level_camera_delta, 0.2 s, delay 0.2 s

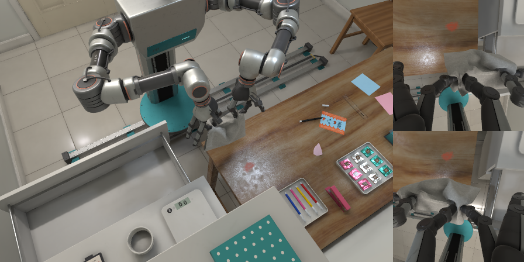R 65 907 535, 26 96 -7, -76 16 -63, 1, tips 0 -12 145, 23 100 132, 0 6 148, -23 99 132. L 172 909 590, -7 96 -26, -91 -17 -38, 2, tips 0 12 146, 23 -100 131, 0 -8 145, -23 -100 131. Base. Camera 1857, 1 87 49, 100 -1 0

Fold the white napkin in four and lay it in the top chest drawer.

R499500500500500500499t500504498i500503498m500491496r500500501 L499500500500500500498t500496498i500500500m500507497r500501500 B498390501
